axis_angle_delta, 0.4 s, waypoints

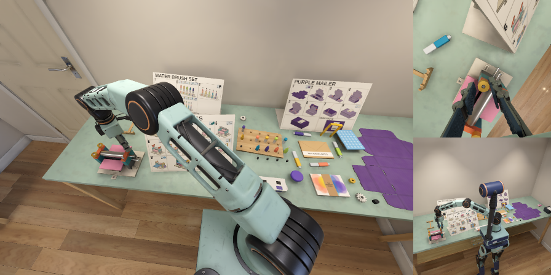R 368 577 137, 0 1 -100, -73 -69 -1, 32. Base. Head 6 53. Camera -6 143 756, 60 6 -80, 11 -99 0

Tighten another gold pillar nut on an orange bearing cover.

position: -0.1 0.0 -0.1; rotation: 0.00 0.00 1.00 54.0
base: 0.0 0.0 0.0
